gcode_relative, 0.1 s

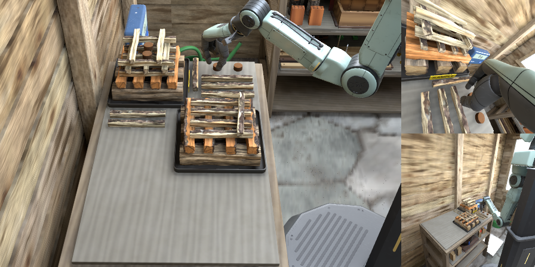R 600 51 77, 4 0 -100, 98 -17 4, 12, tips 20 34 149, 21 78 150, 8 52 89, -13 48 79. Base. Camera -137 1154 1015, 42 -59 -69, -81 -59 1

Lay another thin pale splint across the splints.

G91 G1 X-4.1 Y-2.0 Z0.5 A0.1 B0.3 C-4.2 S11.6
